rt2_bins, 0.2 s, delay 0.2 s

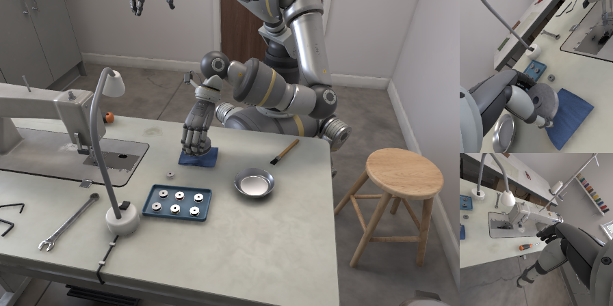R 568 55 1093, 0 0 -100, 100 0 0, 81, tips 13 -10 103, 18 89 104, 3 90 105, -11 90 102, -24 88 86. L 616 326 829, 0 0 -100, -86 -51 0, 68, tips 13 2 105, 17 -78 105, 3 -78 105, -11 -74 102, -23 -73 92. Camera 928 945 1358, -43 -64 -63, -83 56 0

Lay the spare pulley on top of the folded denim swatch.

0 128 128 128 128 128 128 0 128 128 128 128 128 128 128 128 128 128 128 128 128 128 128 127 126 122 128 128 128 88 128 128 128 128 128 128 128 128 128 128 128 128 128 128 128
